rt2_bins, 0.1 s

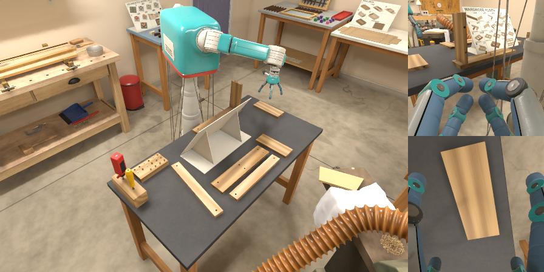R 476 -270 140, 0 0 -100, 81 -59 0, 126, tips 0 -73 123, 73 0 123, 0 72 123, -73 0 123. L 300 207 127, -28 -96 1, -69 20 70, 14, tips 0 14 123, 14 0 123, 0 -14 123, -13 0 123. Base. Camera -548 -1462 1033, 31 69 -65, 91 -41 1

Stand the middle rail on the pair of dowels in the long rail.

0 129 123 119 128 128 139 0 128 128 128 128 128 128 128 128 128 128 128 128 128 128 128 128 128 128 225 128 128 128 128 128 128 128 128 128 128 128 128 128 128 128
